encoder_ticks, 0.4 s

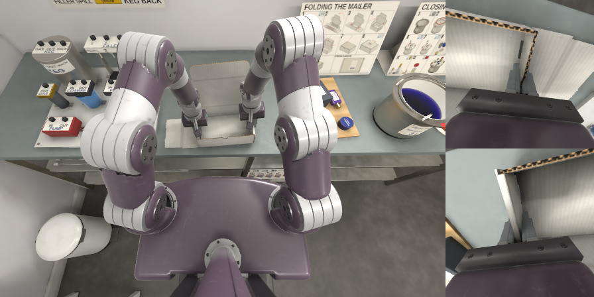R joints -14 49 -4 115 -20 23 30, 431 -126 39, 0 -14 -99, -6 99 -14, 15. L joints -12 30 35 97 5 17 10, 412 107 16, 1 -3 -100, -6 100 -3, 7. Torso joints 692. Base. Head 0 66. Camera 2 0 745, 40 0 -91, 0 -100 0
1887,2610,2005,3354,1820,2307,2384,15,1909,2395,2445,3146,2110,2243,2166,7,692,0,0,2048,2047,2799

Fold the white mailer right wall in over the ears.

1840,2641,2021,3319,1654,2363,2584,14,1901,2399,2442,3143,2056,2249,2226,0,692,0,0,2048,2047,2799
